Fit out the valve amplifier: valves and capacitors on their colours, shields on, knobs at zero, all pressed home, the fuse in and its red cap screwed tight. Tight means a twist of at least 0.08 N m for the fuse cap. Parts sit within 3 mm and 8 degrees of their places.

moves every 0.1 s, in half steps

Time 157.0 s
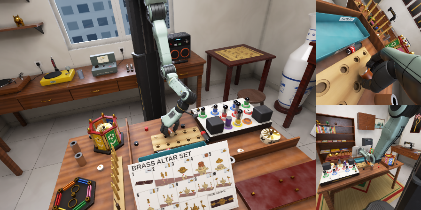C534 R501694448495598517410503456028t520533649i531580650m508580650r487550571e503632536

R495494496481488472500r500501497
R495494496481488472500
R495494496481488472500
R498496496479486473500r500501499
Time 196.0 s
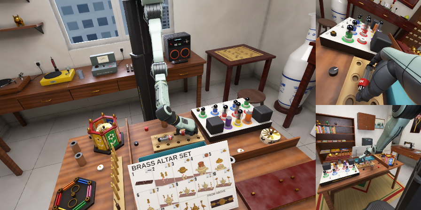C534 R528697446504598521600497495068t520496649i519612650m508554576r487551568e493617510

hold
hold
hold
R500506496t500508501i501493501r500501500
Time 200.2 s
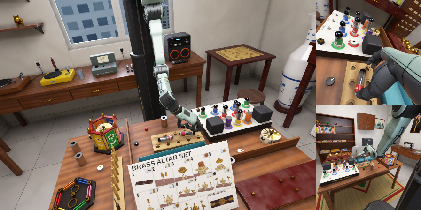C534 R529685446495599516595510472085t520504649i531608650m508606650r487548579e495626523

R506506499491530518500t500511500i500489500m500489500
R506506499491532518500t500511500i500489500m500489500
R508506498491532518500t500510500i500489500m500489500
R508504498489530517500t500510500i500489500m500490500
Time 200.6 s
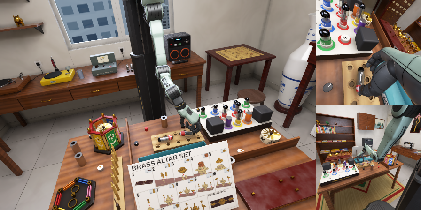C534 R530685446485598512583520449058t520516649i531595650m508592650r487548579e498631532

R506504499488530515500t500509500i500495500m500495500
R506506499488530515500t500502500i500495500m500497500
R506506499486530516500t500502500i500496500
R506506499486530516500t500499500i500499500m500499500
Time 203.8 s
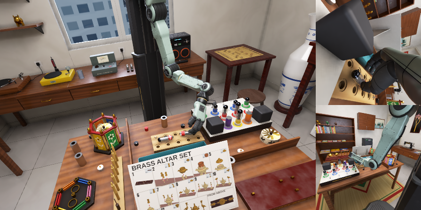C534 R534690447444583493495488401043t520525649i531587650m508587650r487548580e511636549

R500556500
R499546498m500499500
R499528498
hold
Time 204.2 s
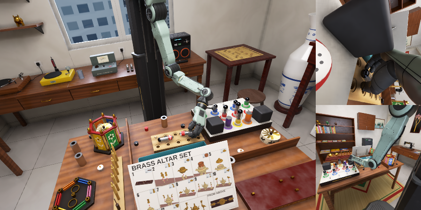C534 R534698447444583493495488401042t520526649i531586650m508586650r487548580e512635548

hold
hold
R499504498
Rt500502500i500497500m500499501
Rt500505500i500494500m500496501
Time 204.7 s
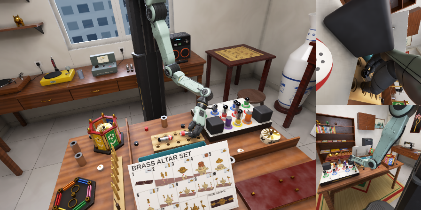C534 R534698447444583493495488401041t520526649i531585650m508586650r487548580e512635548

Ri500494500m500495500
Rt500505500i500494500m500494500
Rt500504500i500494500m500494500
Rt500504500i500494500m500495500
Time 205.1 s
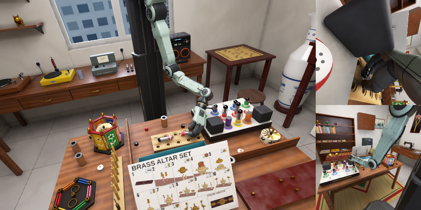C534 R534698447444583493495488401029t520531649i531578651m508580651r487548580e512635548

Rt500499500i500493500m500499500
Rt500507498i500496498m500497498r500500499
Rt501515496i499494497m500494497r500500497
R497504499t502522494i499493497m500491496r500500496
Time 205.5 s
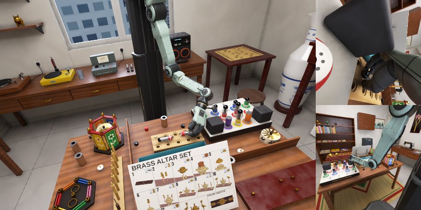C534 R534698447444583493495488401026t520532648i531576650m508578649r487548578e512635548

hold
R499494498501500497500i498491498r500500496
R496486497501500493500
R493478495498500483500r500500497
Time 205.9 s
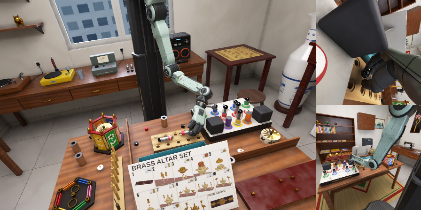C534 R534696447448585492495488401025t520533648i530576650m508578649r487548574e511636549

R489476492498500474500i499491497r500501497
R488476490499498469500
R488478490500498466500r500501497
R486482491499500464500
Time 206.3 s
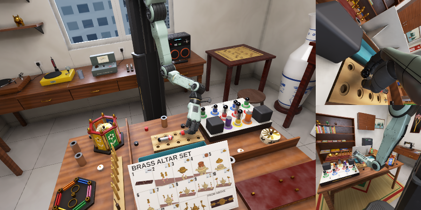C534 R533690445470595491493489401025t520533648i531575650m508578649r487549570e504638554

R486484491497500465500r500501497
R486486491497500465500
R486486491499500464500
R488486490499500464500r499502499
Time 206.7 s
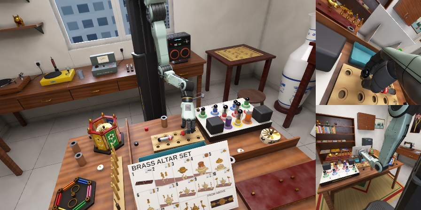C534 R531687444498599490490490401025t520533648i531575650m508578649r487550568e499639558

R488488490497500465500
R486492491497500465500
R486492491499500464500
R488494490499500464500
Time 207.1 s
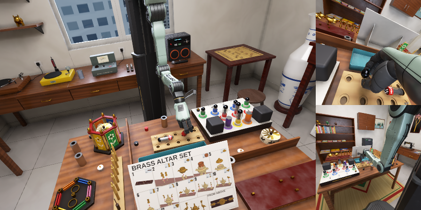C534 R530684442525596489487492401025t520533648i531575650m508578649r486552567e495640561

R488496490499500464500
R488500490500498466500
R490500490500498466500
R492502489499500464500
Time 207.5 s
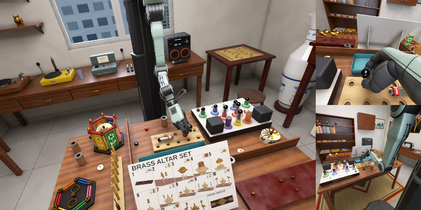C534 R528682440550586489486495401025t520533648i531575650m508578649r486552567e493640561

R493504490499500464500
R494506489497500465500
R497508490498500467500
R497512490501500468500
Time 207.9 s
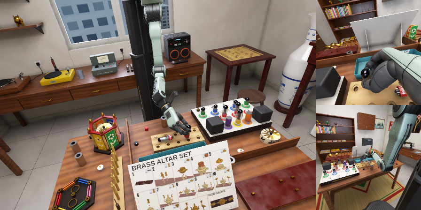C534 R527682439571569488486498401025t520533648i531575650m508578649r486552567e491640560

R495514491500500470500
R494512494499500478500
R494508494500500487500
R495506496499502494500
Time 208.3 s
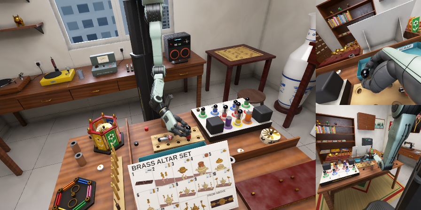C534 R527683438581558488486500401025t520533648i531575650m508578649r486552567e490639557

hold
hold
hold
hold
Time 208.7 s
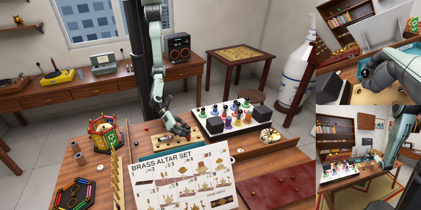C534 R526683438581558488485500401025t520533648i531575650m508578649r486552567e490639558

hold
R503504496
hold
hold
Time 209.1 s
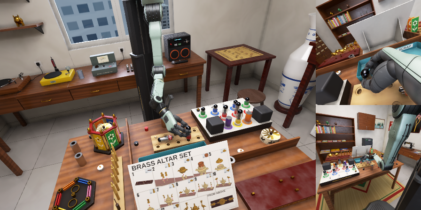C534 R527683438581558488485500401025t520533648i531575650m508578649r486552567e490639558

hold
R502504499499500503500
R500504500497500504500
R499512498
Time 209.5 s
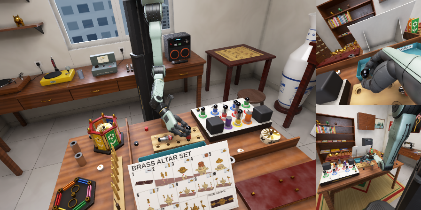C534 R527683438580559487485498401025t520533648i531575650m508578649r486552567e490639558

R499518498
R501520497
R501518497
R501516497
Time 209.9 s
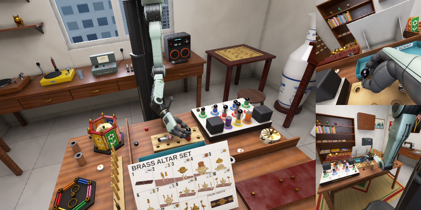C534 R527687438580559487485498401025t520533648i531575650m508578649r486552567e490639558

R499516498
R499512498
R499508498
hold
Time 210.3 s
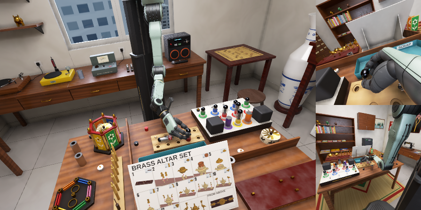C534 R527688438580559487485498401025t520533648i531575650m508578649r486552567e490639557

R501506497
hold
hold
Rt502515496i499494498m499494498
R501506497t501505499i500498499m500498499
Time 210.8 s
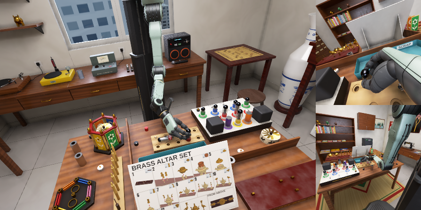C534 R527689438580559487485498401026t520533648i531576650m508578649r486552567e490639557

Rt500499500i500501500m500501500
R500502500
Rt500499500m500501500
R501500497i500501500m500501500
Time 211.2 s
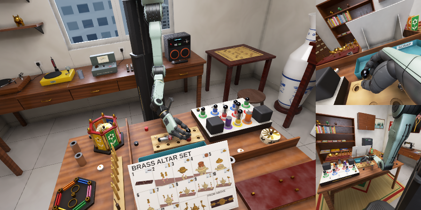C534 R527689438580559487485498401029t520530649i531577650m508580650r486552567e490639557

R501488497t500497500i500503500m500503500
R501474497t500493500i500509500m500506500r500498503
R501460497498498505500t500491500i500512500m500509500r501497507
R501454497495494512500t500494500i500509500r501497508
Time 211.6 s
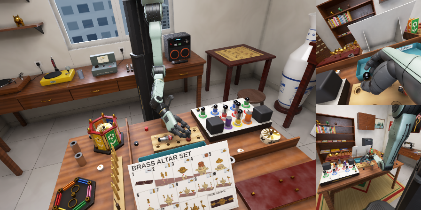C534 R527683438579560487486497401042t520525649i531585650m508585650r486550570e490639559

R503466496491490516500t500498500r501498508
R505484497489486522500r500500506
R505494497487484527500r500500504
R504496495487482527500
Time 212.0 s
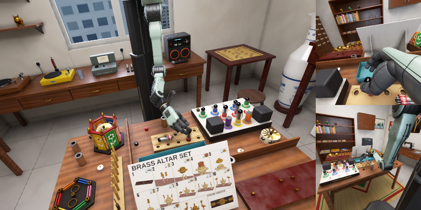C534 R527677438569572488497487401048t520523649i531589650m508589650r487549579e491639558

R504498495489480526500
R505498497490480528500
R505500497492480527500
R505498497492480527500
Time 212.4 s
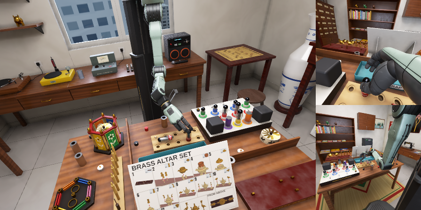C534 R527677438554584491515480403048t520523649i531589650m508590650r487548579e491639555

R505498497492480527500
R507500496493478526500
R507500496495478525500
R504498495495478525500
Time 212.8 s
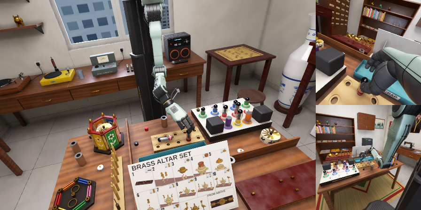C534 R528676438537593494535480408048t520523649i531589650m508590650r487548579e492638551

R504498495498476526500
R505500497498476526500
R507500496500478525500
R507500496500478525500
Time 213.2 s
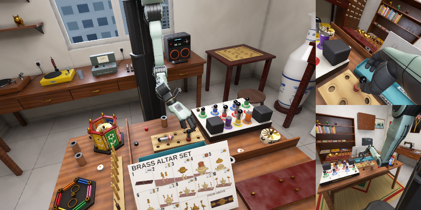C534 R528676438518598497554487417048t520523649i531589650m508590650r487548579e493636545

R506498494501476524500
R505500497502478521500
R505502497502484517500
R504504498503490510500
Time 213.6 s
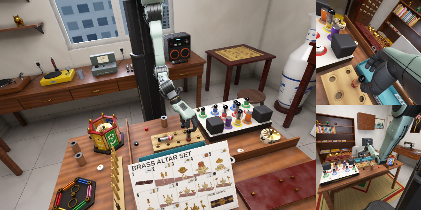C534 R528675438502600499568498427048t520523649i531589650m508590650r487548579e495634539

R501502497502496504500
hold
R501504497500500500500
hold
Rt500502500i500498500m500498500
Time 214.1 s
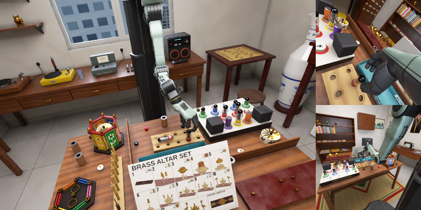C534 R528675437500600500569500428048t520523649i531589650m508590650r487548579e496634538

R501512497t500505500i500495500m500495500
R500524496
R500542496t500504500i500496500m500496500
R501552497i499499500m500499500
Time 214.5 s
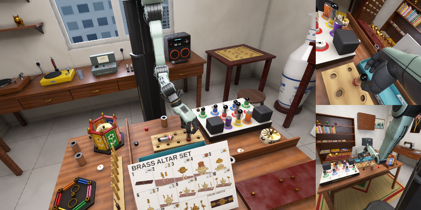C534 R528681437500600500569500428038t520527649i531584650m508584650r487548579e496634539

R501546497t500508499i499496499m500496499r500500498
R501532497t499501500i500499500m500499500r500500501
R501518497t500504499i500497499m500497499r500500499
Rt500497501i500501501m500501501r500500501
